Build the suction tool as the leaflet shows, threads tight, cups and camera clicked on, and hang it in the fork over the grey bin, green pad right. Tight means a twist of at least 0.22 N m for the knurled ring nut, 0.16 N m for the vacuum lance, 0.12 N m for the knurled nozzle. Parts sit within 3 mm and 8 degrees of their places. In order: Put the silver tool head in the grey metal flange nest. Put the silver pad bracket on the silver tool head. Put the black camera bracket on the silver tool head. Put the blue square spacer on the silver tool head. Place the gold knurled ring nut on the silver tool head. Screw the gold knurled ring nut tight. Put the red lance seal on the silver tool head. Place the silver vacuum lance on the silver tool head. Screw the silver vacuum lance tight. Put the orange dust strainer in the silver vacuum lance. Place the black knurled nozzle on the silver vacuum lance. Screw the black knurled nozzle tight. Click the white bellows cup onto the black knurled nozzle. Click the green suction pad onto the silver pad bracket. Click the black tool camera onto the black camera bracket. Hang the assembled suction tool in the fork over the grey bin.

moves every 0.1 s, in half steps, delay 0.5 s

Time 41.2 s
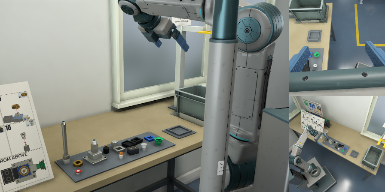C517 R527534502555564553569501427110e564512419

hold
R500494500
R500480500e500482500
R500462500e500464500
R500450500e500452500
R500448500e500454502
R500452500e500456500
R500466500e500456498
R502484500e500470498
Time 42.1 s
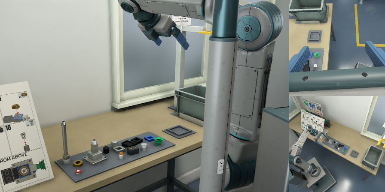C517 R527530502555564553569501427110e564508419

hold
R500500500
hold
hold
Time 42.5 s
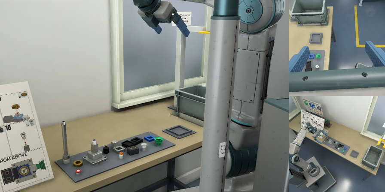C517 R527521502555564553569501427110e564499419

hold
B504500500
B517500500
B534500500
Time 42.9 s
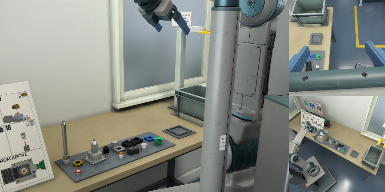C517 R527521502555564553569501427110e564498419

B547500500
B552500500
B548500500
B536500500
B518500500
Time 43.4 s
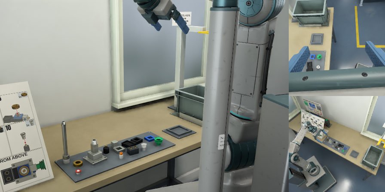C517 R525520507555564554569502427110e562498425

hold
hold
hold
hold
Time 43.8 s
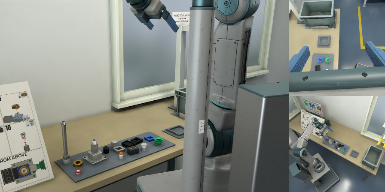C517 R519521526555564553569501427110e556498442

hold
hold
R500502502
R495508511501498496500
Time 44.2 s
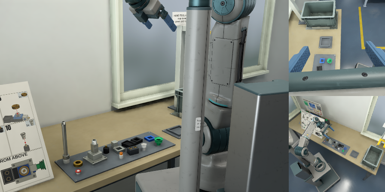C517 R519520527555564553569501427110e556498443

R490520526504496491500
R480536549508490483500
R469556569510484476500
R457574582511476472500
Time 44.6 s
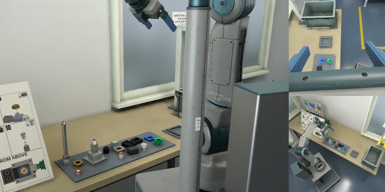C517 R519521527555564553569501427110e556498443

R443594591509468469500
R428614592509456469500
R414636584505444472500e469510595
R398656566499434477500e477516603
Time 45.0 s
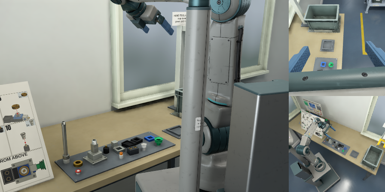C517 R515527535558555560573497432110e553497450

R389674541492424484500e485522614
R379688506483418492500e490528611
R383680465477418501500e497532604
R391668430472420506500e505536598
